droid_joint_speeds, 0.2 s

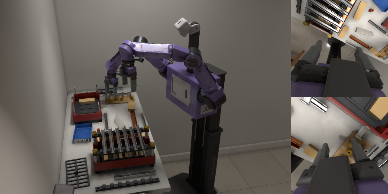R joints 140 -2 -50 113 70 -59 -89, 396 -495 993, 14 6 -99, 41 -91 0, 64. L joints 156 -6 34 64 29 -113 71, 490 20 1283, 0 0 -100, 0 -100 0, 94. Torso joints 780. Base. Camera 1119 1344 1975, -43 -78 -46, -87 49 -1

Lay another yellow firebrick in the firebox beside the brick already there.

[0.41, 0.11, 0.10, 0.80, 0.02, 0.35, -1.67, 0.30, -0.02, -0.01, 0.00, -0.02, 0.00, 0.00, 0.00, 0.00, 0.002, 0.000, 0.000, 0.00]
